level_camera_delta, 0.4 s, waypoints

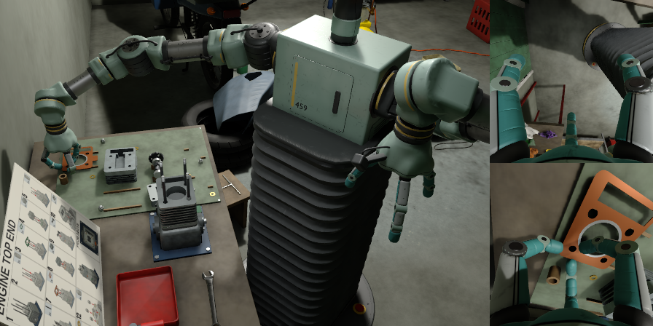R -525 966 1132, 0 100 0, 99 0 13, 27, tips 0 -22 132, 18 10 132, -18 10 132. L 282 585 615, 0 100 0, -78 0 63, 142, tips 0 82 147, 71 -41 147, -71 -41 147. Base. Camera 971, 2 63 77, 100 -3 0

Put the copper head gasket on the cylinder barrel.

R501487500500500500485t500503498i495497497m504498497 L500500500 B500500500
